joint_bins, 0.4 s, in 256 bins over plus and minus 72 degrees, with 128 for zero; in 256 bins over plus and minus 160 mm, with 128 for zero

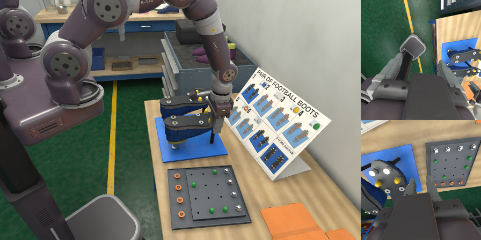R joints 31 43 21 89 1 26 3, 420 -407 194, 1 0 -100, -58 -82 -1, 29. L joints -9 10 6 122 0 42 44, 369 138 391, 0 0 -100, 57 -82 0, 94. Torso joints 890. Base. Camera -140 -749 724, 58 53 -62, 69 -72 3

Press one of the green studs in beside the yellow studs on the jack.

139 146 132 117 128 117 117 79 128 128 128 128 128 128 128 255 128 128 128 128
